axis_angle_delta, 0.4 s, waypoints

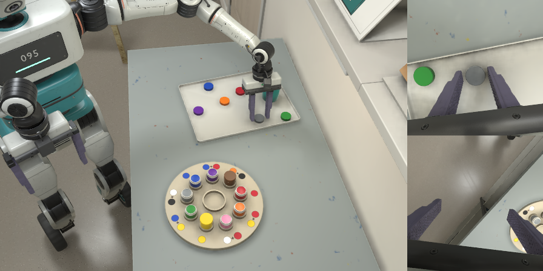R 466 -100 313, 0 0 -100, 0 100 0, 128. L 465 621 26, 19 -8 -98, -42 -91 0, 48. Camera 1108 -157 1123, -49 39 -78, 62 79 1

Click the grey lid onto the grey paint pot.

right position: 0.0 0.0 0.0; rotation: -0.03 0.03 -1.00 0.1
left position: 0.0 0.0 -0.4; gripper: 3.3
